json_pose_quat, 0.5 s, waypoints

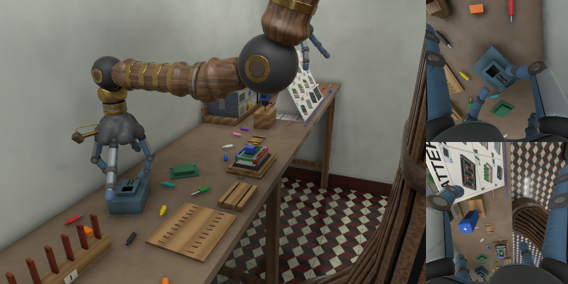R 401 -549 279, 0 0 -100, -63 78 0, 188, tips 0 -103 179, 145 0 159, 0 105 180, -143 0 160. L 651 237 92, 0 1 -100, 89 46 0, 61, tips 0 41 179, 145 0 159, 0 -40 178, -145 0 159. Base. Camera 34 820 513, 46 -80 -39, -88 -47 -5
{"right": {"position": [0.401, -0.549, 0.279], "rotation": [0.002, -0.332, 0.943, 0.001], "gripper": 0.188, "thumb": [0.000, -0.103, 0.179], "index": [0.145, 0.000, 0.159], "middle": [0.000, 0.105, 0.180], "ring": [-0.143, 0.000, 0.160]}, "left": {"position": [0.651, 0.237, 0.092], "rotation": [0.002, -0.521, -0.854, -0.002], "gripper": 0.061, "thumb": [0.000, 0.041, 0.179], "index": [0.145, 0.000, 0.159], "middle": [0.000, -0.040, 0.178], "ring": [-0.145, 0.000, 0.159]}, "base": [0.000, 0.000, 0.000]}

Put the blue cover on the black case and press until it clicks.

{"right": {"position": [0.400, -0.549, 0.278], "gripper": 0.154, "thumb": [0.000, -0.089, 0.179], "index": [0.146, 0.000, 0.158], "middle": [0.000, 0.082, 0.179], "ring": [-0.146, 0.000, 0.157]}, "left": {"position": [0.652, 0.235, 0.062], "gripper": 0.062, "index": [0.146, 0.000, 0.157], "middle": [0.000, -0.041, 0.178], "ring": [-0.146, 0.000, 0.158]}}
